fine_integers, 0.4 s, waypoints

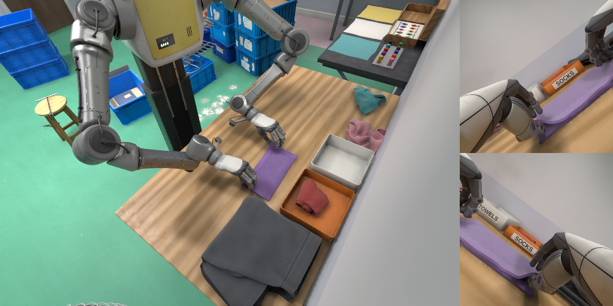R 606 -73 833, 51 18 -84, 79 29 54, 17, tips 16 34 134, 25 67 136, 7 67 136, -11 67 131. L 547 129 834, 54 8 -84, -83 -12 -55, 17, tips 16 -34 134, 24 -67 135, 6 -67 135, -11 -67 132. Base. Camera 955 -396 1601, -51 36 -78, 64 76 -7
60574,-7267,83318,15736,22420,6535,1692,1581,3405,13438,2512,6709,13556,663,6724,13550,-1115,6746,13139,54700,12899,83396,-20058,17437,-5141,1677,1583,-3413,13435,2440,-6681,13545,649,-6739,13495,-1102,-6719,13180,0,0,0

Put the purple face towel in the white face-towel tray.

60010,-7450,83438,16519,23573,4659,2253,1565,3105,13438,2513,7006,13554,665,7025,13550,-1116,7103,13140,54113,12831,83520,-21247,18474,-3687,2317,1583,-3113,13435,2440,-7105,13544,650,-7041,13495,-1104,-7142,13180,-2,2,-1
